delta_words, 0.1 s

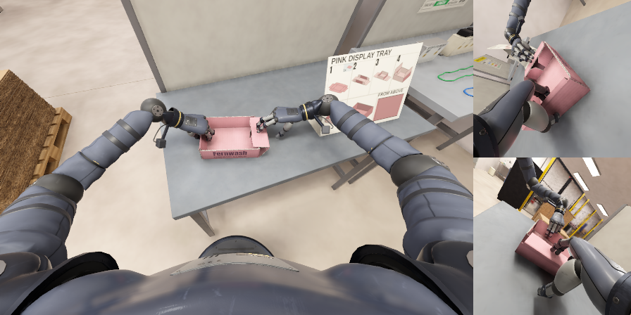R 131 499 448, -48 88 0, -88 -48 -3, 80, tips 15 -1 125, 24 94 125, 6 95 125, -10 41 66, -21 39 59. L -135 524 440, 8 95 29, -100 9 0, 11, tips 15 -33 123, 23 -60 123, 5 -59 123, -10 -44 55, -22 -42 51. Base. Camera 553, 0 84 55, 100 0 0

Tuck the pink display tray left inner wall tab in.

R down 15 tipnear 1 ccw 1 tipright 2 close 15t500500500i500500501m501481500r500500499l500500500 L left 4 down 8 away 1 tipnear 2 tipright 4 close 11t503473489i499507497m500507497r500501501l500500500 B500500500
